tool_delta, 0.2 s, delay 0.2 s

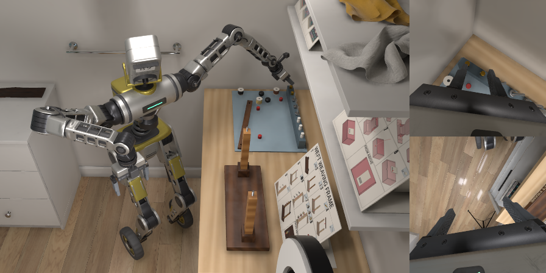R -267 1149 975, 0 100 0, 79 0 61, 110. L 461 1292 1834, 64 74 23, 35 -2 -94, 46. Base. Camera 1437, 0 68 73, 100 0 0

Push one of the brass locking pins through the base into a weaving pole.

R500500500 L508474533512499490500 B500500500
